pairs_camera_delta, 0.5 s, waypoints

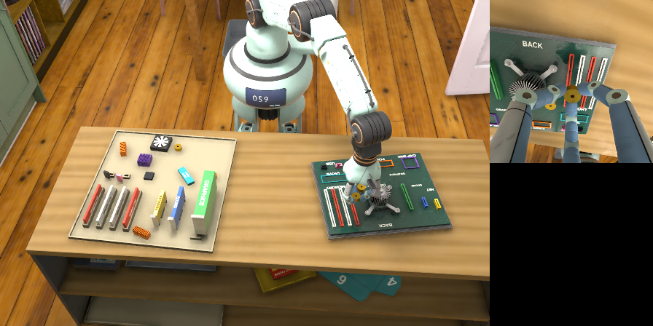R 305 88 1354, 3 67 74, -95 -21 23, 19, tips 0 -16 147, 16 9 146, -16 9 147. Base. Camera 1176, -4 -67 -74

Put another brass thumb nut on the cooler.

position x=+40 y=+22 z=+10 rotation rx=-0.2 ry=+0.2 rz=-0.2 grip=-15 thumb thumb_x=+0 thumb_y=+6 thumb_z=-3 index index_x=-9 index_y=-5 index_z=-4 middle middle_x=+8 middle_y=-5 middle_z=-4
